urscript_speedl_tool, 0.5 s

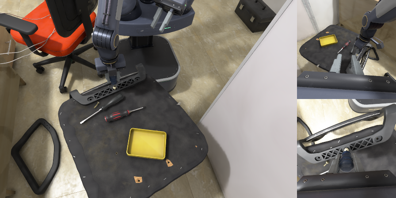R -118 643 480, 0 100 0, 96 0 28, 30. L 59 438 576, -44 57 -69, -85 0 53, 26. Camera 1275, 5 86 51, 100 -6 0

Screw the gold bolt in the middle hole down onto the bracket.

speedl(in_tool([0.000, -0.001, -0.013, -0.01, 0.01, -1.12]), a=5) # right
rq_move(255) # right
speedl(in_tool([0.000, 0.000, 0.000, 0.00, 0.00, 0.00]), a=5) # left
rq_move(194) # left
